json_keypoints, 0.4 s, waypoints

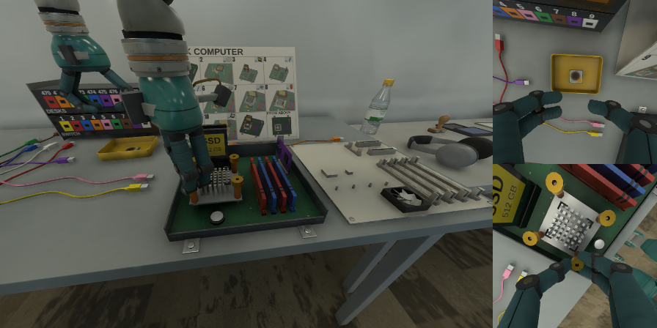R 413 49 73, 1 0 -100, -84 -55 -1, 8, tips 0 -12 145, 12 12 146, -12 13 146. L 647 263 125, 9 1 -100, 6 -100 -1, 33, tips 0 26 130, 12 -24 131, -12 -25 131. Base. Head -8 33. Camera 196 -12 235, 83 -12 -54, -14 -99 0
{"right": {"points": [411.4, 48.6, 193.2, 424.1, 56.3, 73.3, 401.0, 41.3, 73.1], "thumb": [0.0, -12.1, 145.2], "index": [11.5, 12.3, 146.2], "middle": [-11.5, 12.8, 145.7]}, "left": {"points": [636.6, 261.9, 244.9, 649.0, 236.8, 125.2, 645.7, 290.1, 125.6], "thumb": [0.0, 26.0, 130.1], "index": [11.5, -24.5, 130.7], "middle": [-11.5, -24.6, 130.9]}, "base": [0.0, 0.0, 0.000], "head": [-0.141, 0.575]}

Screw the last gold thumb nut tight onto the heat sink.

{"right": {"points": [411.4, 46.6, 192.6, 422.3, 43.8, 72.7, 403.2, 49.7, 72.5], "thumb": [0.0, 3.1, 138.1], "index": [11.5, -1.0, 140.7], "middle": [-11.5, 1.2, 141.0]}, "left": {"points": [637.0, 261.6, 245.1, 649.1, 236.8, 125.3, 645.7, 290.0, 125.8], "thumb": [0.0, 26.3, 130.1], "index": [11.5, -24.1, 130.8], "middle": [-11.5, -24.1, 130.8]}, "base": [0.0, -0.2, 0.000]}
